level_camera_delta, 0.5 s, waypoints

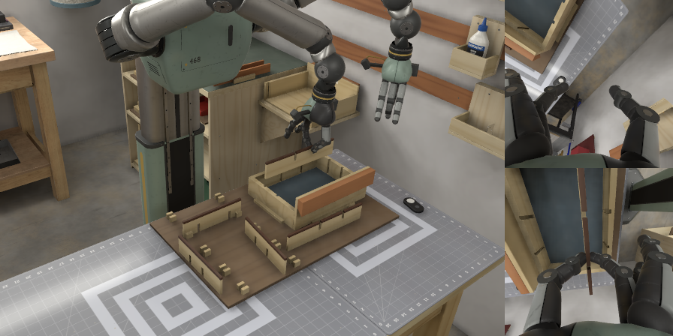R 190 751 1295, -9 99 5, -61 -9 78, 0, tips 0 -11 144, 23 78 145, 0 6 146, -23 84 143. L 406 661 1369, 1 100 0, 32 -1 95, 63, tips 0 42 145, 23 -100 131, 0 -39 147, -23 -103 129. Base. Camera 890, 2 54 84, 100 -4 0

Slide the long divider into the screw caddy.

R500511501500500500500t500520489i500500500m500469480r500505497 L500500502500500500501t500501500i500497497m500500500r500500500 B500500500
